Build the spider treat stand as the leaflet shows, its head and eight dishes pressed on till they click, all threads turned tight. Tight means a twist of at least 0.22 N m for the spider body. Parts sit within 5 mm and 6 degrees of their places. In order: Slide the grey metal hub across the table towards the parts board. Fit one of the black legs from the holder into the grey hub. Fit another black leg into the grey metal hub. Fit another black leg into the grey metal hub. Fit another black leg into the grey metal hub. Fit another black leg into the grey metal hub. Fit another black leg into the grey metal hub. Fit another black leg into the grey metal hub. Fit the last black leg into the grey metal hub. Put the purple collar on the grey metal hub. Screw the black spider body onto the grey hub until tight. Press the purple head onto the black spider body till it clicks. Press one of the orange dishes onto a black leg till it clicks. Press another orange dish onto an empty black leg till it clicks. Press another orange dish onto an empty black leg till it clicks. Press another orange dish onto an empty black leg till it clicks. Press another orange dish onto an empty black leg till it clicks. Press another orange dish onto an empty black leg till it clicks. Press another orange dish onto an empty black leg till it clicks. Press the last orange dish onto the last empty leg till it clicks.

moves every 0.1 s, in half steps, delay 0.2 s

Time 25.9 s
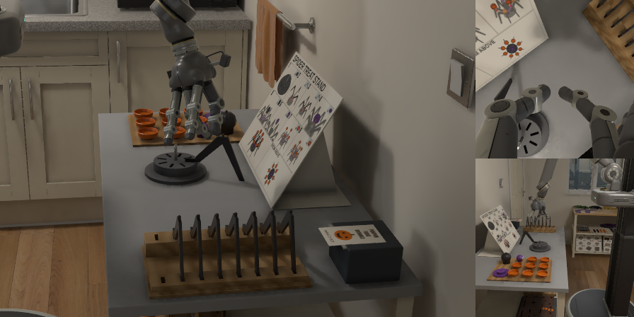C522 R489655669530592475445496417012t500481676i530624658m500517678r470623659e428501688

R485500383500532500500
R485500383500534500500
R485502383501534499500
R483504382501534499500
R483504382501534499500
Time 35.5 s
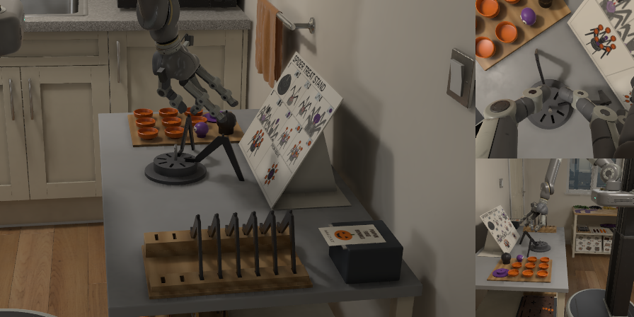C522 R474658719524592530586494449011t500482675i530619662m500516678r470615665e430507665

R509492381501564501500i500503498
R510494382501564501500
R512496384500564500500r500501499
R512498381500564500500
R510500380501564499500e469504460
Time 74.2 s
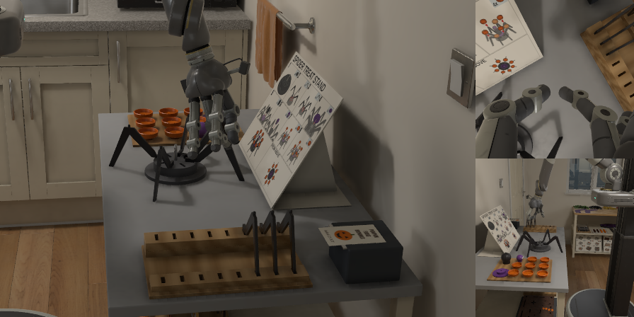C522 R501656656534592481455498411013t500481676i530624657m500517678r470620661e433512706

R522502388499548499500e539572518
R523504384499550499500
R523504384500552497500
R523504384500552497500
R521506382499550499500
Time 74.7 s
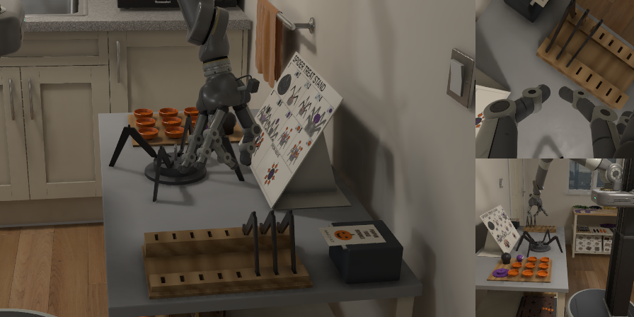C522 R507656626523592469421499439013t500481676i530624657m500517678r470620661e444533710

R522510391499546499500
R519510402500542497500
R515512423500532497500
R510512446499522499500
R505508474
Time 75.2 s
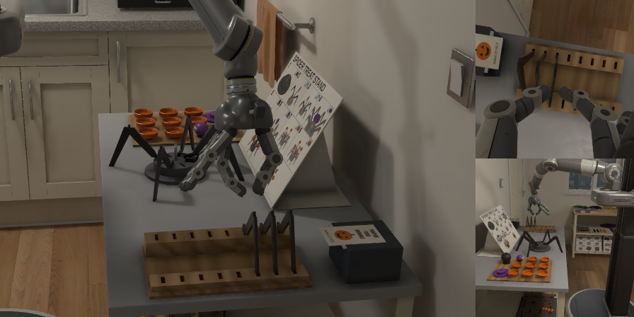C522 R512659598509592463403500477013t500481676i530624657m500517678r470620661e452555697

R501502496499502499500
hold
hold
R501512499
R503524500500498500500
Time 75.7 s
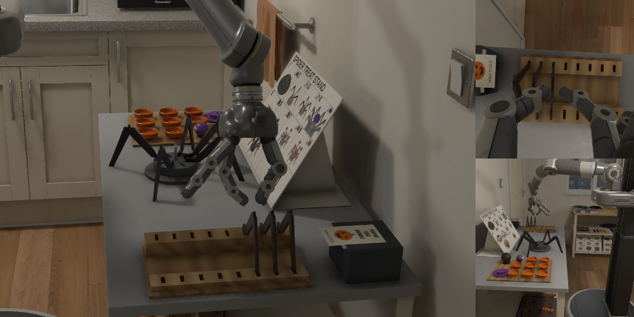C522 R513660595507592462402500481013t500481676i530624657m500517678r470620661e453558695

R501534501
R500534500
R500526500
R500518500
hold
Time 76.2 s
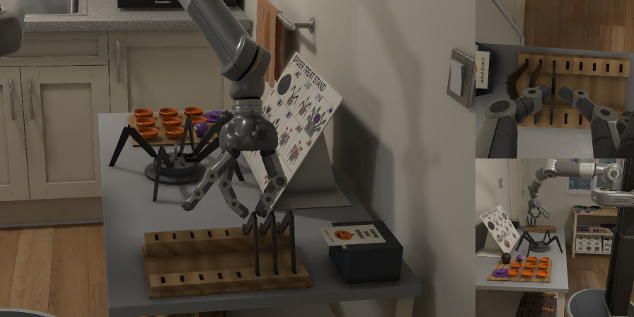C522 R513668595507592462402500481013t500481676i530624657m500517678r470620661e454563693

hold
hold
hold
R500500500t500504500m500496500
Rt500505500m500495500
hold
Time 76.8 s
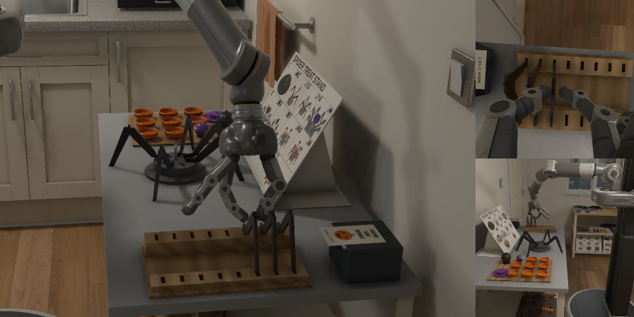C522 R513669595508592462402500481011t500481676i530624657m500516678r470620661e454564693

Rt500505500m500495500
Rt500505500m500495500
Rt500505498i500499501m500492497r500504497
Rt500515492i500494505m500476487r500501499
Rt500524486i500493506m500463476r500496503
R500498500t500526485i500492506m500460474r500492506
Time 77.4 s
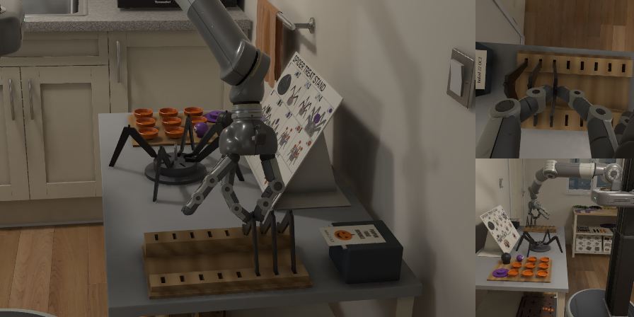C522 R513669595508592462402500481002t500486676i530624658m500511678r470622660e454564693

R500484500t500526485i500492506m500460474r500492506
R499466501500498500500t500526486i500492506r500492506
R489450512500490500500i500492505r500492505
R478442523500480500500i500492505r500492505
R464448540500466500500i500492505r500492505
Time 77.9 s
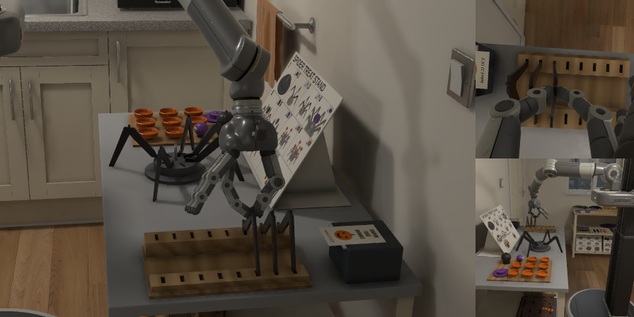C522 R513665595508592462402500480000t500488675i530613666m500510677r470613666e453561694

R452462556501456501500i500492505r500492505e469388526
R446472562500450503500i500492504r500492504
R449474565499448501500
R450476563500448503500i500495502
R452476562500450503500i500496502r500496501
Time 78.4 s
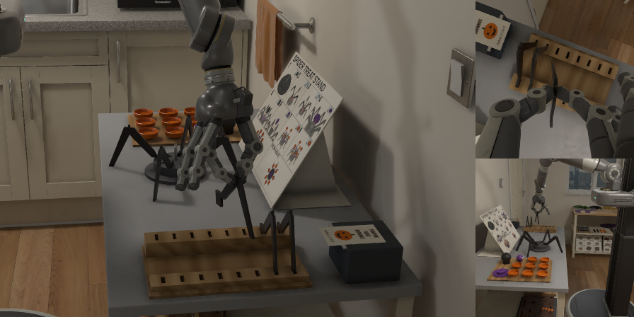C522 R502653609522592467417500444000t500488675i530599674m500510677r470599674e444526698

R458478562501450501500
R459478560501450501500
R460478559501452501500
R463482559501454501500
R466484559501454501500
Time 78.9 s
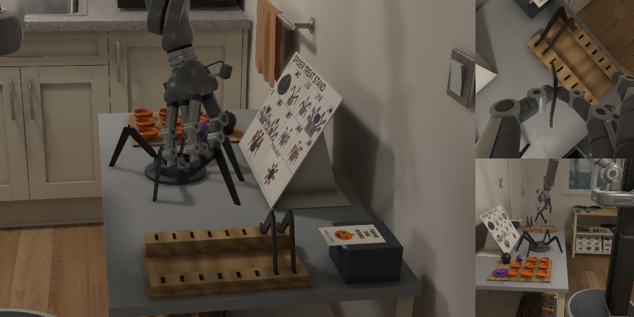C522 R491647625533592478449498414000t500488675i530595676m500510677r470594676e430503685

R465484563501450501500
R456480575500440500500e454464484
R452478587500430500500e447462483
R451478594500426500500e452468490
R455480599501426501500e460472498
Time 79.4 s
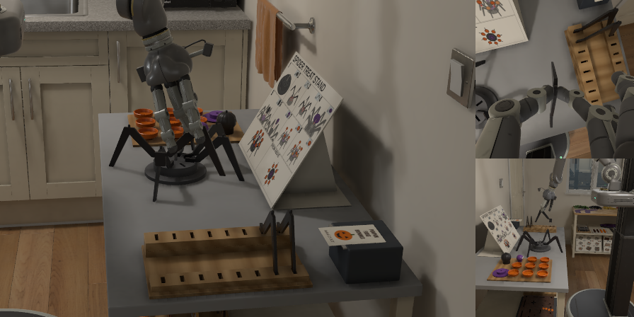C522 R479640645540592497501497400000t500488675i530594676m500510677r470594676e414489678

R458482599501426501500
R461484598501426501500
R463486600501426501500
R464488601501426501500
R468492603500426500500
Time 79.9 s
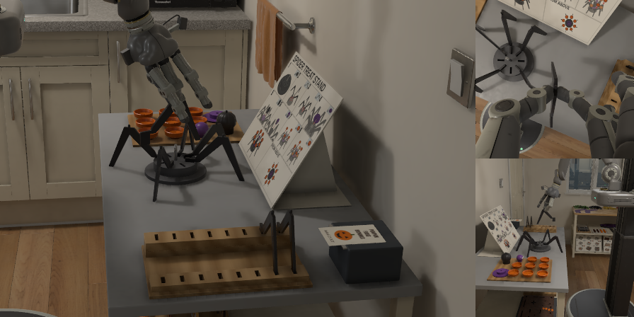C522 R467634673533592522565495424000t500488675i530594676m500510677r470594676e404483679

R473498604500426500500
R475504604501426501500
R478510607500426503500
R480520608500426500500
R483532608500428500500
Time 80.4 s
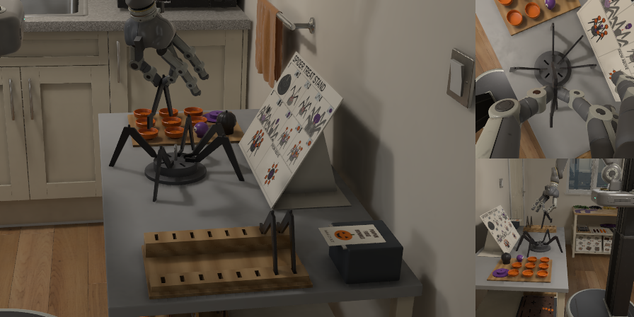C522 R459633699514592537597494477000t500488675i530594676m500510677r470594676e404483684

R485552602501432501500
R491570591501442501500
R496584568501458499500
R497584544501474499500
R496572521501486499500e551556513
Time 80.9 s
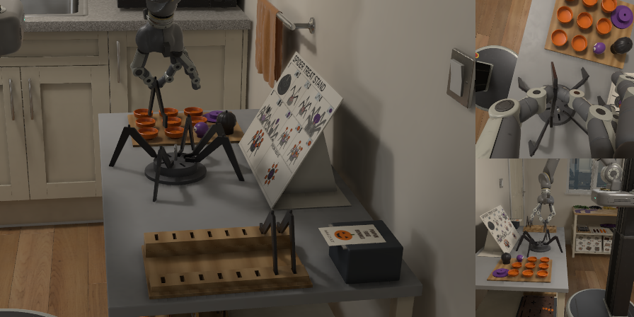C522 R454645727488592537591495541000t500488675i530594676m500510677r470594676e418493694

R500552506
R500526500
hold
hold
hold
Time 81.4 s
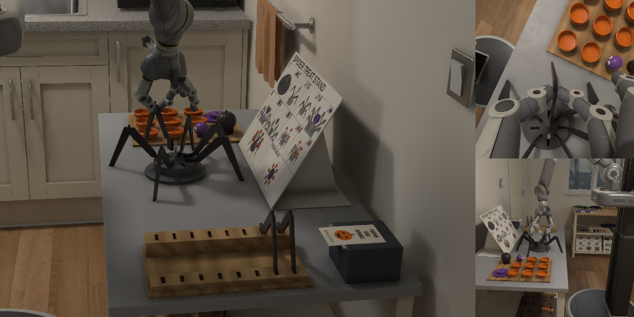C522 R454662733484592536584494553000t500488675i530594676m500510677r470594676e431506697

Ri500511494r500509496
Ri500517491r500517491
Ri500517490r500517491
Ri500516489r500516490
Ri500513490r500512492
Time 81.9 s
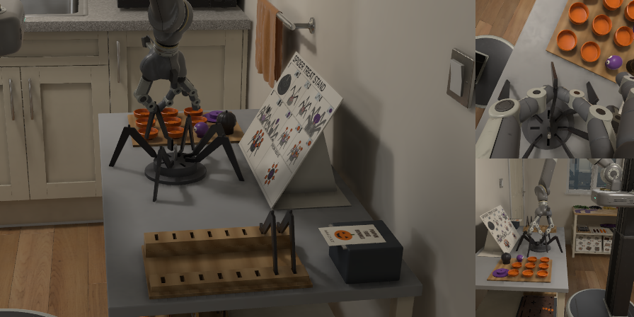C522 R454662733484592536585494553000t500488675i530607670m500510677r470606670e431506697

Rr500509493
R500500500
hold
hold
R496506499
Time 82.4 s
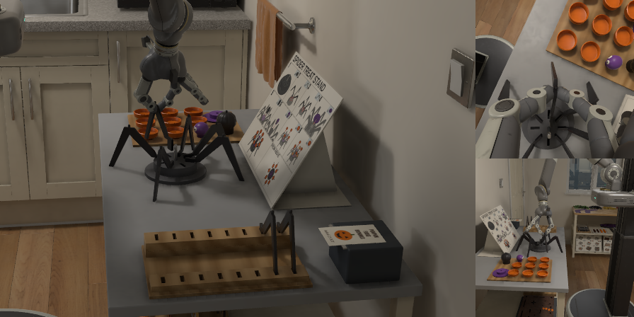C522 R454662733484592536585494553000t500488675i530621659m500510677r470621660e431506697

R490512496500498497500
R493514496
R499510499
R500508500
R499508501
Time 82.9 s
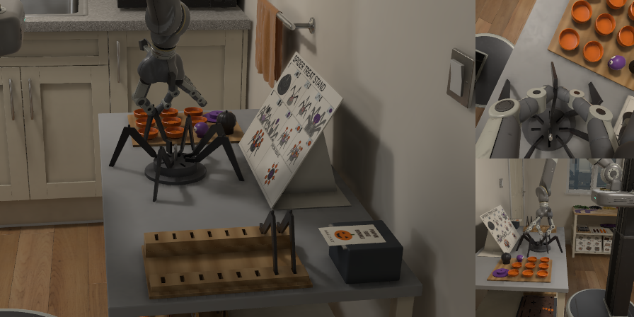C522 R453664732485592536584493554000t500488675i530622659m500510677r470622659e432507696

R499510501
R500512500
R501508499
hold
hold
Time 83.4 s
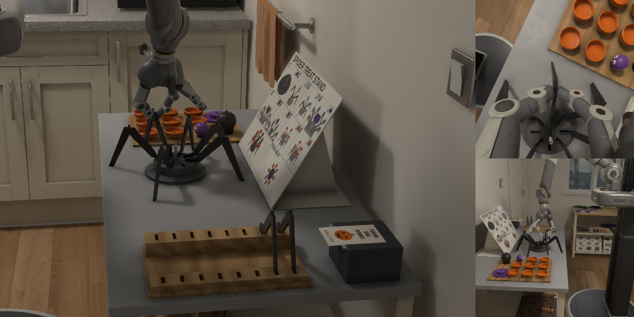C522 R452667733485592536584493554000t500488675i530622659m500510677r470622659e434510695

hold
R500512500t500514494m500478489
R500524500t500499500m500499500
R500520500t500498500m500501500
R500510500t500497500m500502500
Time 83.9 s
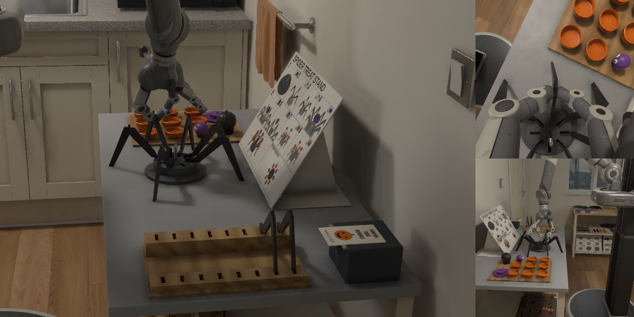C522 R452670733485592536584493554001t500487675i530622659m500511678r470622659e435512695

R499500499t500497499m500503499
R499492499
R501474496500502500500t500498500
R505458489500510500500i500501499m500502501r500501499
R520460459500532500500t500498501i500502498r500502498
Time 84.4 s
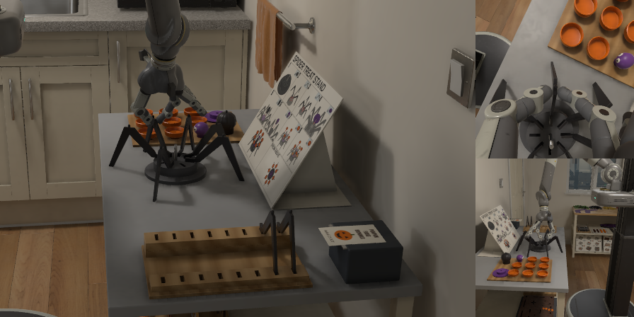C522 R452669732485592536584493553008t500484675i530622659m500514677r470622659e436512695

R532474426500554503500m500502501
R545482404500568503500t500498501i500502499m500501500r500502498e487482435
R547486399501572501500e486484434
R547486399501574501500
R549488400501576501500
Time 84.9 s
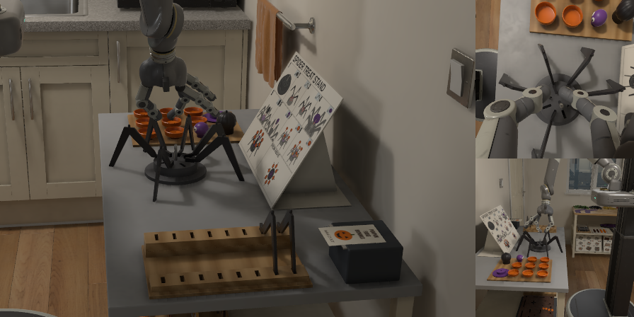C522 R462661713503592539600494506012t500481676i530625656m500517678r470624657e429503681

R550488398500576500500
R549488400499574501500
R547488401500574500500
R550490401500574500500
R550492398500576500500
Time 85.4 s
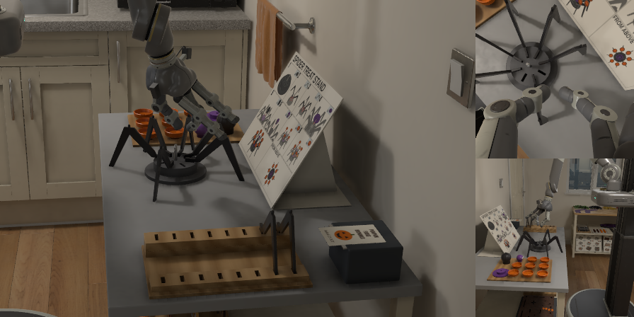C522 R475658688525592530583496444012t500481676i530625657m500517678r470624657e426501670

R553490401500576500500
R552490403500574500500
R553490401500574500500
R554492400500576500500
R556492401500576500500
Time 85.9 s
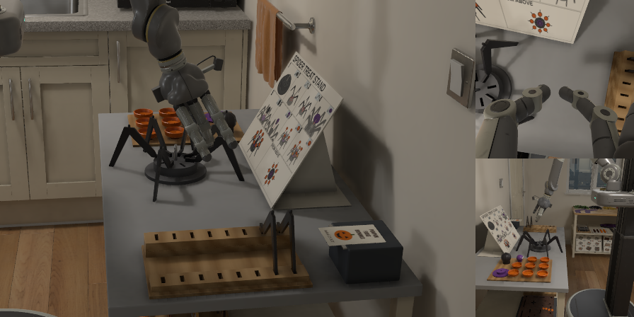C522 R490655657538592505518498402012t500481676i530625657m500517678r470624657e425501665

R556492401499576499500
R556494401499576499500e519528483
R557496403499574499500e525536485
R557498403500574500500e532544487
R557500400499574499500e538554489
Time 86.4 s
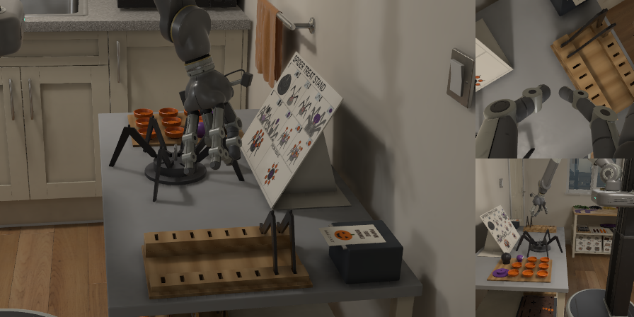C522 R505654629532592479448499415012t500481676i530625657m500517678r470624657e429508656

R557504403499574499500e538568475
R555508408499570499500e532580458
R549514414499562499500e527588451
R535522434497548497500e522582457
R525526457497532497500e518568473
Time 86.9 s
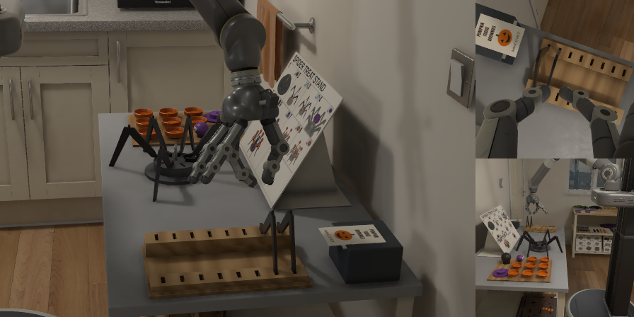C522 R519656603512593464406499466012t500481676i530625657m500517678r470624657e437528646

R514518480499516499500
hold
hold
hold
R500510500499498499500
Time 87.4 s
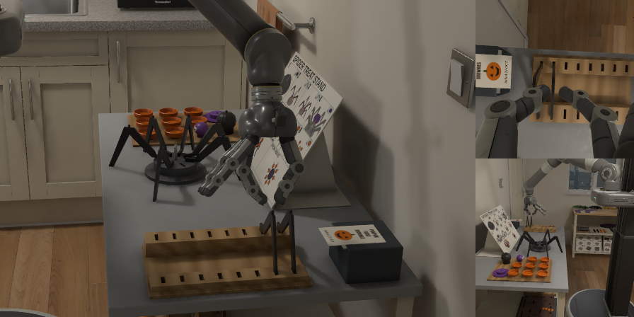C522 R522660597507592462402500482012t500481676i530625657m500517678r470624657e439538642

R503524500e501516493
R501532501e503526486
R501532499e503526489
R500528500
R500518500
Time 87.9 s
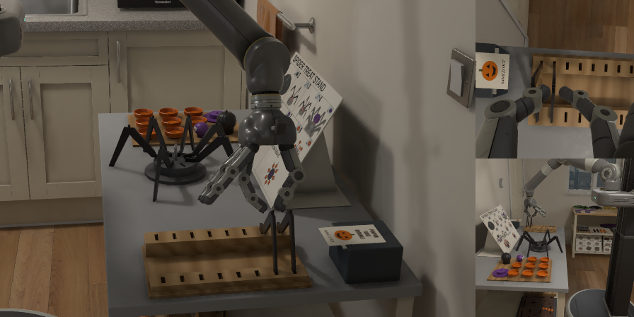C522 R522666596507592462402500481012t500481676i530625657m500517678r470624657e440542640

R500508500
R500502500
hold
hold
Rt500505500m500495500
hold
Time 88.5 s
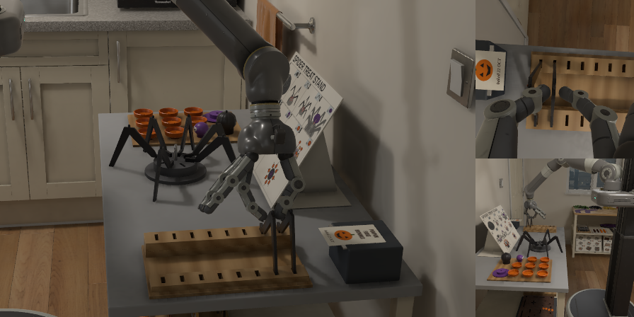C522 R522668597508592462402500481012t500481676i530625657m500517678r470624657e440544640

Rt500505500m500495500
Rt500505500m500495500
Rt500501499m500498499
Rt500510495i500498502m500483492r500498502
Rt500520490i500495505m500468482r500495504
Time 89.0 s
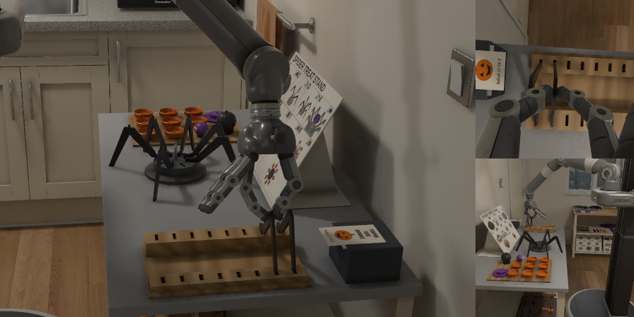C522 R522668597508592462402500481003t500486676i530625657m500512679r470624657e440544640

Rt500527485i500491507m500460474r500493506
R500482500i500492507r500492506
R500454500i500492506m500461475r500492506
R500432500t500526486i500492506r500492506
R499428501i500492505r500492505
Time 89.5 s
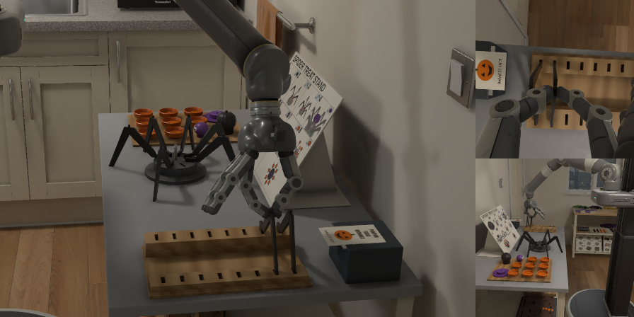C522 R522666596508592462402500481000t500488675i530616664m500510677r470617663e440543640

R499430501i500492505r500492505
R500430500i500494504r500492505
R499428499i500494504r500492504
R500428500i500496502r500492504
R500430500i500499500r500493504
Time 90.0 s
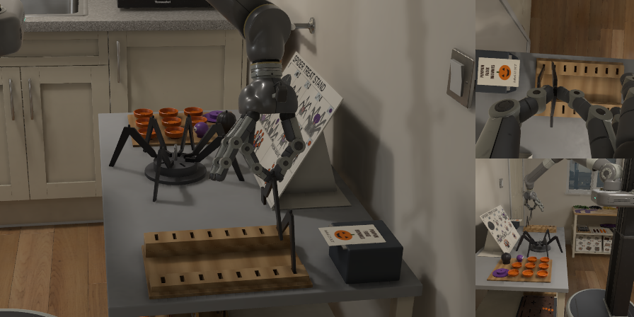C522 R522646597508592461402501481000t500488675i530605672m500510677r470605671e435530640

R500430500e477472489
R500446500i500498501r500496502e481482488
R499474499
Ri500496502r500498501
hold
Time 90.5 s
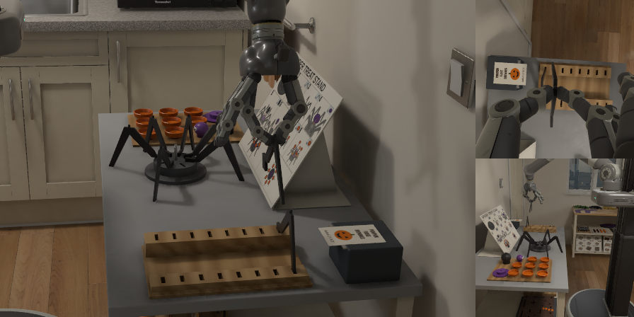C522 R522629596508592462402501481000t500488675i530601674m500510677r470596676e430521639

hold
Ri500498501
R500498500
R501484501
R499468504500502500500
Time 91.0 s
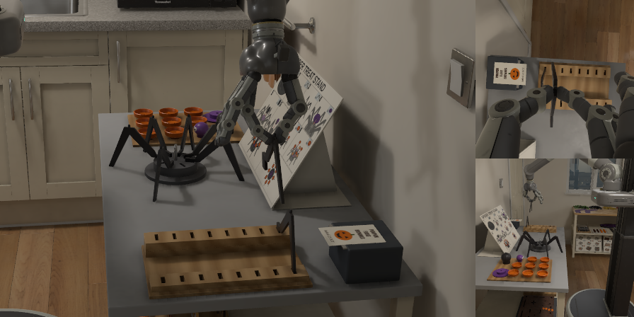C522 R522629597508592462402500481000t500488675i530598675m500510677r470595676e429521639

R488456516500506500500
R474460533500510500500
R453484563499520501500
R433512588500530503500
R426526598500534503500
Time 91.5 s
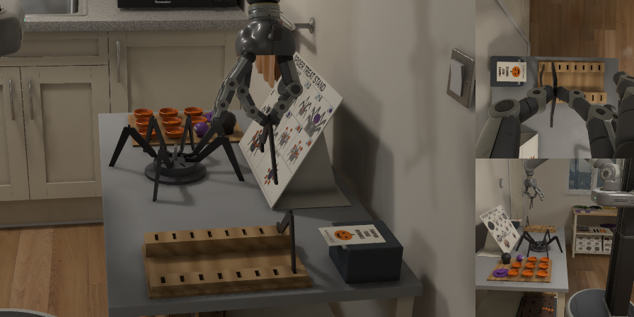C522 R518621602506592461401501487000t500488675i530597676m500510677r470595676e427515642

R424528599500536503500
R423532598502536504500
R426532598502534504500
R426534598500534506500e504488534
R424534596502534504500e503494520
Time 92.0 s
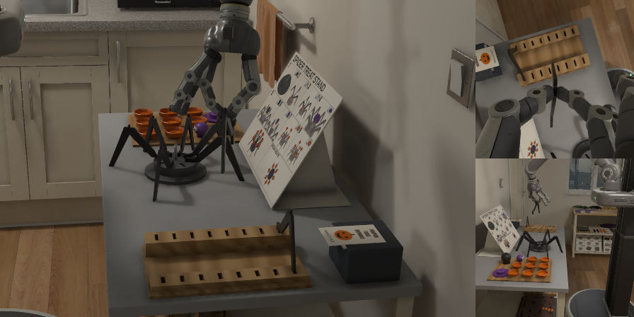C522 R497628628493592462402500518000t500488675i530597676m500510677r470595676e425504655

R424538596502534504500e505496524
R426538598502534504500e508502521
R426538598502534504500e507506513
R424538596503534503500e510510501
R426540595503534503500e514514497
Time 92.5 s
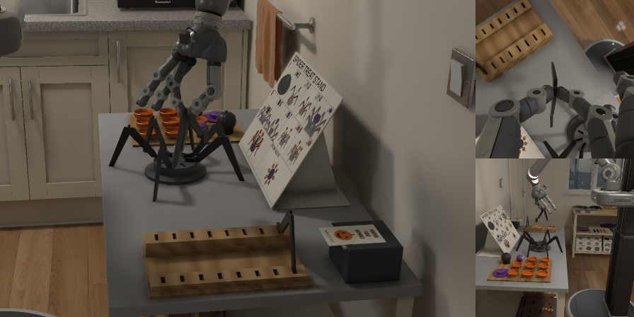C522 R477638655479592467412498548000t500488675i530597676m500510677r470595676e425502663

R426542595503534503500e518520498
R427546596503534503500e521526495
R428546592503532503500e523530497
R434548584503530503500e528536494
R442550575503526503500e530536501
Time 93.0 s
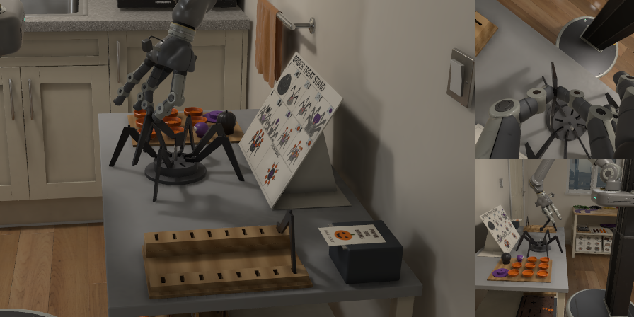C522 R456649681469592476432496573000t500488675i530597676m500510677r470595676e429505664

R459548555503518500500e527532509
R474542533503512500500
R486524514
R497508503
hold
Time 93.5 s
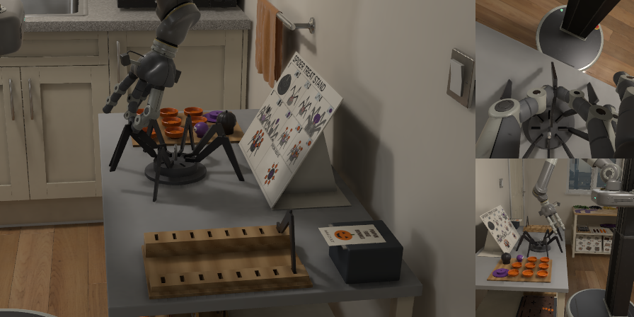C522 R444662697464592483447495584000t500488675i530597676m500510677r470595676e437515666

hold
Ri500509495m500460474r500509496
Ri500517490r500517491
Ri500516490r500517490
Ri500515489r500516489
Ri500511491r500513490
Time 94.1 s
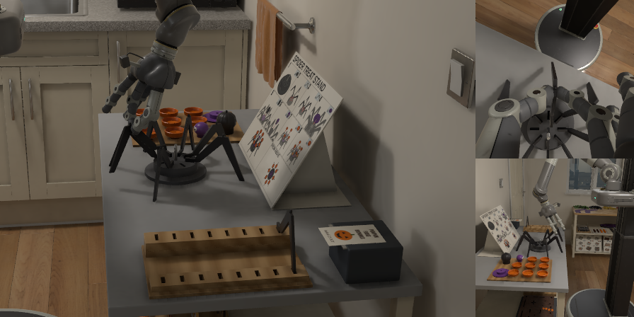C522 R444662697464592484447494584000t500488675i530608669m500510677r470606671e437515666

hold
hold
hold
hold
R501506496
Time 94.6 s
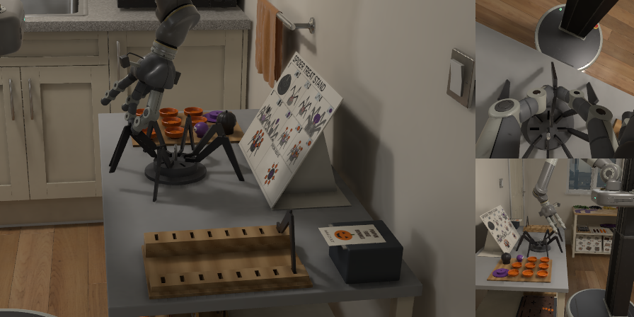C522 R444662697464592484447494584000t500488675i530622659m500510677r470621659e437515666

R505510491
R504510493
R501510496
R500508500501500499500
R500508500
R500510500
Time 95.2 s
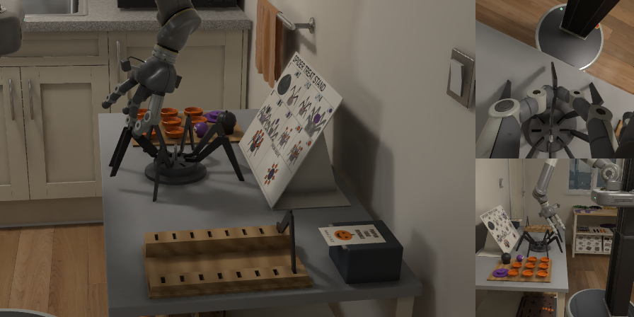C522 R445664695464592484447494584000t500488675i530622659m500510677r470622659e438517665

R500512500
R500508500
hold
hold
R500512500t500520490m500469482
